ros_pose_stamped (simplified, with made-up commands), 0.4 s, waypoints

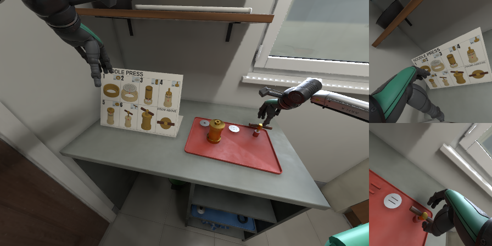R 534 -493 106, 1 0 -100, 90 -44 1, 43, tips 15 18 124, 24 77 125, 6 76 125, -10 40 66, -21 39 60. L 589 138 317, 0 0 -100, -100 0 0, 96, tips 15 12 123, 21 -106 124, 4 -106 125, -13 -107 122, -28 -104 102. Base. Camera 162 -19 450, 76 -18 -63, -21 -98 4
right_pose: {position: {x: 0.5337, y: -0.4930, z: 0.1064}, orientation: {x: 0.849, y: 0.528, z: 0.004, w: 0.004}}
right_gripper: {position: 0.0435}
right_thumb: {thumb_x: 0.0147, thumb_y: 0.0177, thumb_z: 0.1242}
right_index: {index_x: 0.0236, index_y: 0.0765, index_z: 0.1250}
right_middle: {middle_x: 0.0063, middle_y: 0.0759, middle_z: 0.1252}
right_ring: {ring_x: -0.0099, ring_y: 0.0400, ring_z: 0.0661}
right_little: {little_x: -0.0214, little_y: 0.0390, little_z: 0.0595}
left_pose: {position: {x: 0.5890, y: 0.1385, z: 0.3169}, orientation: {x: 0.707, y: -0.707, z: 0.000, w: 0.000}}
left_gripper: {position: 0.0960}
left_thumb: {thumb_x: 0.0151, thumb_y: 0.0120, thumb_z: 0.1231}
left_index: {index_x: 0.0211, index_y: -0.1057, index_z: 0.1242}
left_middle: {middle_x: 0.0040, middle_y: -0.1062, middle_z: 0.1253}
left_ring: {ring_x: -0.0125, ring_y: -0.1069, ring_z: 0.1215}
left_little: {little_x: -0.0281, little_y: -0.1044, little_z: 0.1022}
base: {forward: 0.0000, left: 0.0000, turn_left: 0.000}

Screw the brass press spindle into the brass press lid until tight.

right_pose: {position: {x: 0.5327, y: -0.4928, z: 0.0958}, orientation: {x: 0.852, y: 0.524, z: 0.004, w: -0.002}}
right_gripper: {position: 0.0348}
right_thumb: {thumb_x: 0.0147, thumb_y: 0.0227, thumb_z: 0.1242}
right_index: {index_x: 0.0236, index_y: 0.0725, index_z: 0.1250}
right_middle: {middle_x: 0.0063, middle_y: 0.0709, middle_z: 0.1252}
right_ring: {ring_x: -0.0099, ring_y: 0.0398, ring_z: 0.0662}
right_little: {little_x: -0.0206, little_y: 0.0389, little_z: 0.0593}
left_pose: {position: {x: 0.5890, y: 0.1384, z: 0.3169}, orientation: {x: 0.707, y: -0.707, z: 0.000, w: 0.000}}
base: {forward: 0.0001, left: 0.0000, turn_left: 0.000}
